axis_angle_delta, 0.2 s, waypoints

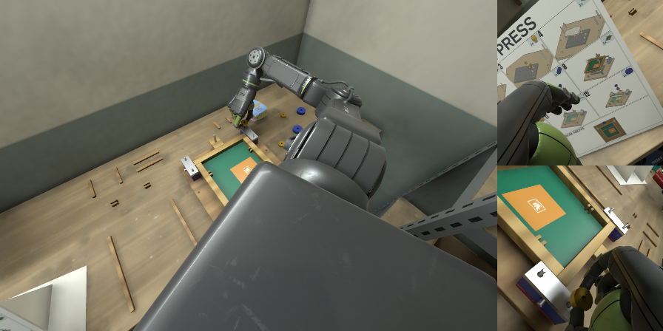R 350 -479 877, 0 0 -100, 9 100 0, 11, tips 18 29 106, 18 64 108, 7 45 62, -10 42 56, -22 42 51. L 331 357 969, -1 -1 -100, -91 42 0, 96, tips 15 12 123, 21 -106 124, 4 -106 125, -13 -107 122, -28 -104 102. Base. Head -57 57. Camera 58 -59 1384, 29 -45 -84, -84 -54 0

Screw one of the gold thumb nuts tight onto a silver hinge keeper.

right position: -0.1 -0.1 -0.3; rotation: 0.60 -0.80 -0.02 0.7; gripper: 0.0; thumb: 0.0 0.4 -0.2; index: 0.1 -0.6 -0.2; middle: 0.0 -0.1 0.1; ring: 0.0 -0.1 0.1; little: 0.0 0.0 0.0
left rotation: 0.03 -1.00 -0.04 0.1
head: 0.0 -0.1
